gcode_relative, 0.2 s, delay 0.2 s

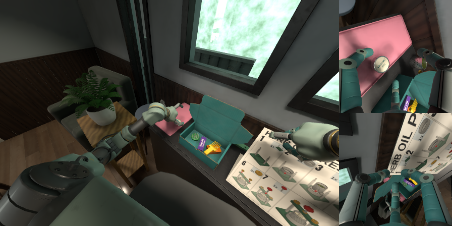R 468 -198 291, 64 9 -77, -73 40 -56, 30, tips 0 -23 147, 20 11 146, -20 11 146. L 602 239 93, 75 -17 -64, 63 -13 77, 108, tips 0 61 147, 54 -31 147, -54 -31 147. Base. Head 27 42. Camera 99 38 607, 65 34 -68, 46 -89 0

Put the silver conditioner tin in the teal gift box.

T1 G91 G1 X0.0 Y0.0 Z0.0 A0.0 B0.0 C0.0 S29.9
T2 G91 G1 X2.9 Y-1.4 Z-8.5 A0.1 B0.1 C-0.5 S92.7
T2 M100 (thumb) 0.0 2.1 0.0
T2 M100 (index) -1.6 0.9 -0.1
T2 M100 (middle) 1.2 0.7 0.0
